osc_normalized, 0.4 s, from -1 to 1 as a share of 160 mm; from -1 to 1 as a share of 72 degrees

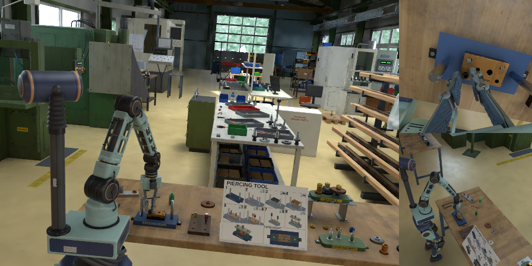R 362 -148 78, 0 0 -100, 46 -89 0, 19. Base. Camera -1326 -420 906, 97 3 -23, 5 -100 8

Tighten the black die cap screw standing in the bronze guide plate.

[0.000, 0.000, 0.000, 0.000, 0.000, 0.659, 0.72, 0.000, 0.000, 0.000]
